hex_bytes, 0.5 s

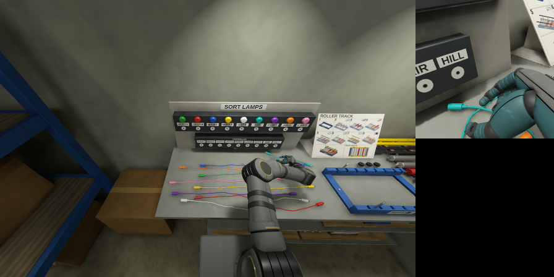R 442 661 556, -50 59 64, 79 0 61, 16, tips 12 19 104, 13 60 105, 6 37 62. Base. Head 0 42. Camera 737, 0 66 75, 100 0 0

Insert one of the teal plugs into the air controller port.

805963A1D800800800CCA800800800800800800800800800800800800800800
